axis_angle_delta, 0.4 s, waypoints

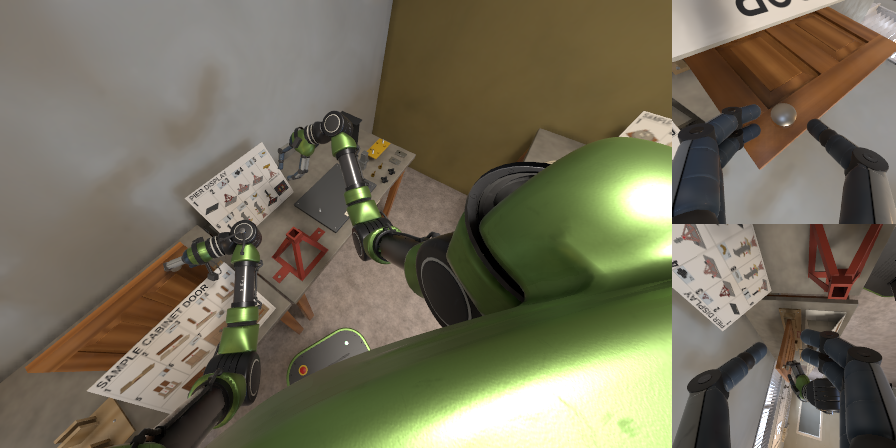R 676 -161 372, -1 63 -77, -91 -33 -27, 36, tips 0 -27 146, 12 26 146, -12 26 147. L 544 252 301, 33 75 -57, -30 66 69, 50, tips 0 34 145, 12 -33 147, -12 -33 146. Base. Camera 95 -34 960, 45 -25 -86, -48 -88 0

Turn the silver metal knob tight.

right position: 0.0 0.0 0.0; gripper: 3.6; thumb: 0.0 0.0 0.0; index: 0.0 0.1 0.0; middle: 0.0 0.1 0.0
left position: -1.1 -2.5 1.9; rotation: 0.38 0.12 0.92 0.1; gripper: 5.0; thumb: 0.0 0.0 0.0; index: 0.0 0.0 0.0; middle: 0.0 0.0 0.0
base: 0.0 0.0 0.0
